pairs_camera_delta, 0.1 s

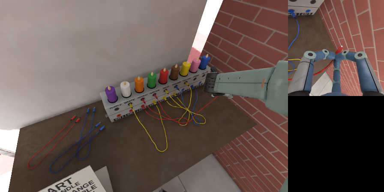R 432 -44 615, 67 0 74, 73 13 -67, 1, tips 0 -9 133, 4 3 130, -8 7 133. Base. Head 30 51. Camera 714, 0 -63 -78

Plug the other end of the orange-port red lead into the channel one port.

position x=-58 y=+8 z=-20 rotation rx=+1.5 ry=-3.6 rz=-9.3 grip=+9 thumb thumb_x=+0 thumb_y=+17 thumb_z=-14 index index_x=-18 index_y=-11 index_z=-17 middle middle_x=+21 middle_y=-15 middle_z=-22 | base forward=+0 left=+0 turn_left=+0.0
